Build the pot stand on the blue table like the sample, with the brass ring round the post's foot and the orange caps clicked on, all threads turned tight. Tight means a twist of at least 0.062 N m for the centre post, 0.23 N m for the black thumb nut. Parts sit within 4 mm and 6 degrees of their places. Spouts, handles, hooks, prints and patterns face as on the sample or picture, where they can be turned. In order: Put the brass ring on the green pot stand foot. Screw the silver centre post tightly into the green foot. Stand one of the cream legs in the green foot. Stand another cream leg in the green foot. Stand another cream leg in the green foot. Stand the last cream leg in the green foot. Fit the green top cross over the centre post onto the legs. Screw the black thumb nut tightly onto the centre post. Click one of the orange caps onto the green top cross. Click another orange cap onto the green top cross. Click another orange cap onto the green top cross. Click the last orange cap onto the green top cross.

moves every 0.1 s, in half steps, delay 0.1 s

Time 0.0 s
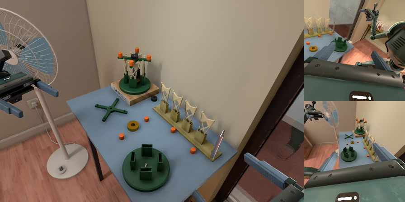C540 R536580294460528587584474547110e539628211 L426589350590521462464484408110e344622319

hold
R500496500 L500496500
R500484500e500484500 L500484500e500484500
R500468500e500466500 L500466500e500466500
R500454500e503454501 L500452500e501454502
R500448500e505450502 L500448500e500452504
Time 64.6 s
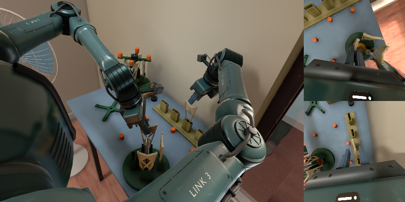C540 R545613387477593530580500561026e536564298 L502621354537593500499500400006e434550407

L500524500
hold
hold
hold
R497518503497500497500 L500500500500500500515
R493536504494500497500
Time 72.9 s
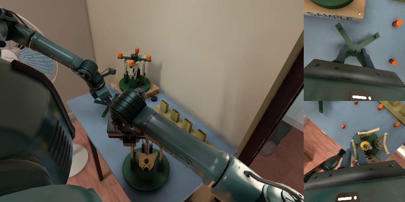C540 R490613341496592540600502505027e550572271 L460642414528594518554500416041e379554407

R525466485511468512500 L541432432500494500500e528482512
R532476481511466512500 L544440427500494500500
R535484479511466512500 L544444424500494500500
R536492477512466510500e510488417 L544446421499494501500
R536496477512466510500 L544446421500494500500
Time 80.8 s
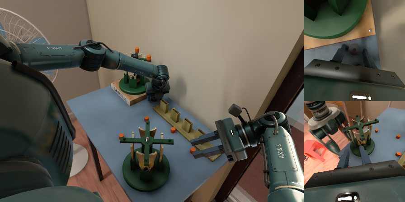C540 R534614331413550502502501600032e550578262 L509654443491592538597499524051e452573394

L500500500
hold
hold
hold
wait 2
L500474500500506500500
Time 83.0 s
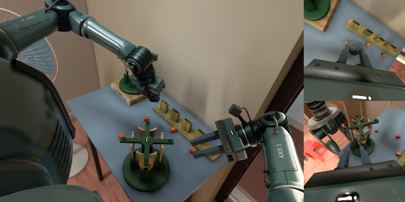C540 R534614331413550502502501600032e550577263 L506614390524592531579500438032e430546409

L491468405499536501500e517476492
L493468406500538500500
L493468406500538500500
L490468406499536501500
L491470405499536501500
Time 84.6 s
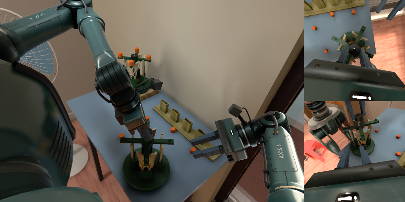C540 R534614331413550502502501600032e550578262 L502608342536593510525501403032e446541401

L503518500
L501524499500500497500
L500524500
L500516500
L500506500
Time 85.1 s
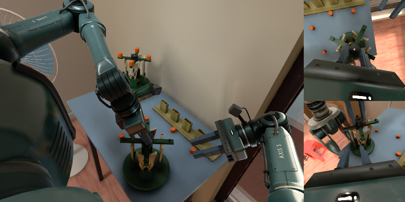C540 R534614331413550502502501600032e550578262 L502613342538592510524500403032e447545401

hold
hold
L500500500500500500511
hold
hold
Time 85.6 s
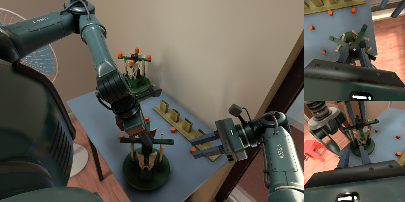C540 R534614331413550502502501600032e550578262 L502613342537592510524500403040e447545401

hold
L494486500
L485460498
L480450496497494503500e489464502
L485462498494484508500
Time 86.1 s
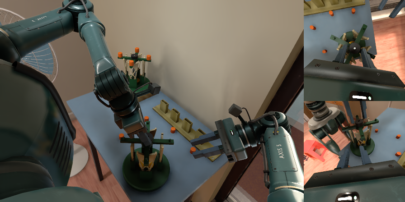C540 R534614331413550502502501600032e550578262 L500608342537592510525500403043e445540401

L494476500492474512500
L500484500491468514500
L501488501491468514507
L504492502491468514500
L507496502489466515500
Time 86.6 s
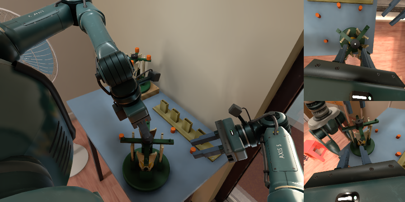C540 R534614331413550502502501600032e550578262 L499602342525596510548497413050e448538400

L510498502489466515500
L510500502491466514500
L510502502491466514500
L508506503490468512500
L507510502490468512500
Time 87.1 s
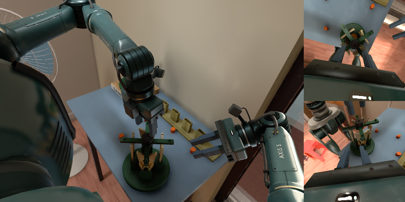C540 R534614331413550502502501600032e550578262 L501602342509599506574497432050e451540398

L503512500492472512500
L501514499493478510500
L499512499497488506500
L499506501499494501500
L500502500
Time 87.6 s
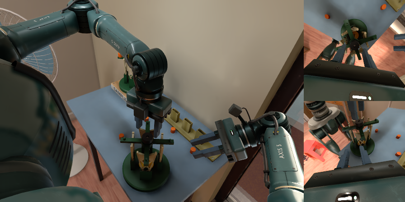C540 R534614331413550502502501600032e550578262 L502605342501600501585500448050e452543397

hold
hold
L501516499500502500500
L500530497
L500536497
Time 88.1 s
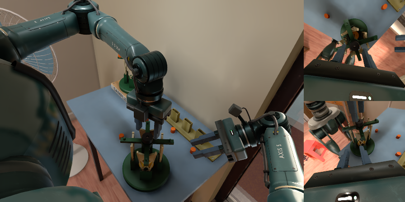C540 R534614331413550502502501600032e550578262 L502609342501600500585500448050e452545397

L500532500
L500520500
hold
hold
L500500500500500500473
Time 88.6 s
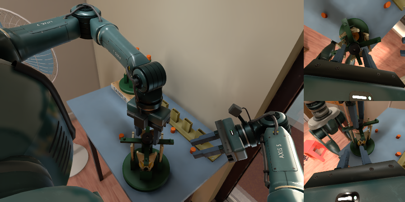C540 R534614331413550502502501600032e550578262 L502613342501600500585500448050e453547397

hold
hold
hold
hold
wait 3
L500504500e501494499
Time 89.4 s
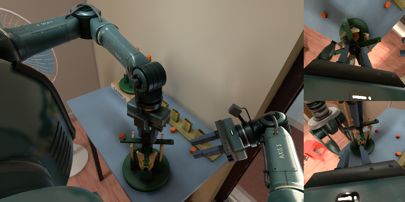C540 R534614331413550502502501600032e550578262 L502613342501600500585500448032e453547397

L500506500500506500500
L500506500500544500500
L500506500500586500500
L499506501500608500500
L499506501500612500500
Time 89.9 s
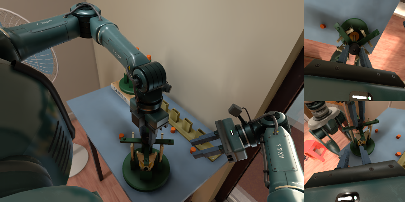C540 R534614331413550502502501600032e550578263 L502613342501600500540500408032e453547397

L499506501500612500500
L500506500500612500500
L500506500500612500500
L500506503500612500500
L500506503500614500500e499498501
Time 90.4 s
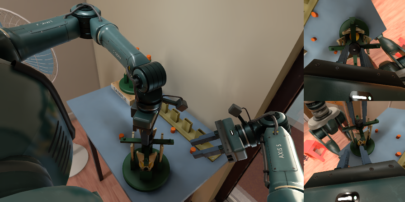C540 R534614331413550502502501600032e550578263 L502613342500600500453501412032e453547397

L501506501500612500500
L500506500500612500500
L501506501500612500500
L501506501500614500500
L501506501500614500500
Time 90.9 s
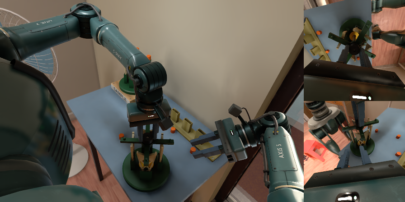C540 R534614331414550502502501600032e550577263 L502613342500600500400500494032e453547397

L501506501500612500500
L500506500500612500500
L500506500500612500500
L500506500500612500500e500496500
L500506500500612500500
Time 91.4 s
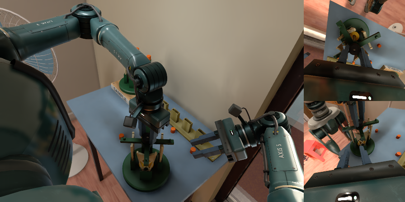C540 R534614331414550502502501600032e550578263 L502613342500600501441500581032e453547397

L500506500500612500500
L500506500500614500500
L500506500500614500500
L500506500500612500500
L500506500499604501500
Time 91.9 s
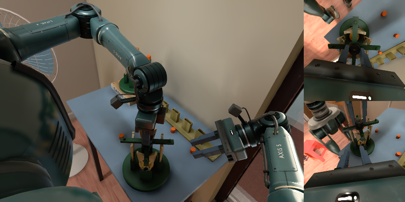C540 R534614331414550502502501600032e550578262 L502613342500600501538499593032e453547397

L500506500499568501500
L500506500500528500500
hold
hold
L500504500
L500500500500500500510
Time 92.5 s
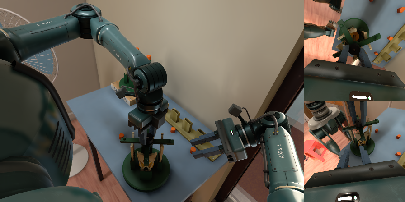C540 R534614331414550502502501600032e550578262 L502613342500600501564499577032e453547397

L500500500500500500508
hold
hold
L500500500500492500500
L500500500500454500500e500494500
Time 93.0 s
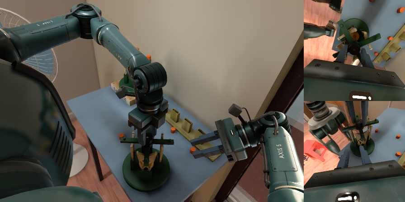C540 R534614331413550502502501600032e550578262 L502613342500600501562499578040e453547397

L500500500500412500500
L500500500500390500500
L500500500500386500500
L500500500500386500500
L500500500500386500500e499496501
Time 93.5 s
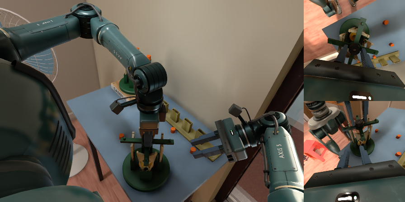C540 R534614331413550502502501600032e550578263 L502613342500600501475499597040e453547397

L500500500500386500500
L500500500500386500500
L500500500500386500500
L500500500500386500500
L500500500500386500500e499496501
